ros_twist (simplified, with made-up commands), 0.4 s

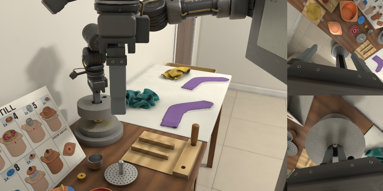R 666 -304 140, 0 0 -100, 31 -95 0, 16. L 564 293 462, 0 0 -100, 0 -100 0, 110. Base. Camera 557 681 626, -8 -91 -41, -100 7 2

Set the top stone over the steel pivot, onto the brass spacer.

right_twist: {linear: {x: -0.006, y: 0.002, z: -0.029}, angular: {x: 0.00, y: 0.01, z: -0.02}}
right_gripper: {position: 0.030}
left_twist: {linear: {x: 0.000, y: 0.000, z: 0.000}, angular: {x: 0.00, y: 0.00, z: 0.00}}
left_gripper: {position: 0.110}
cmd_vel: {linear: {x: 0.000, y: 0.000}, angular: {z: 0.000}}
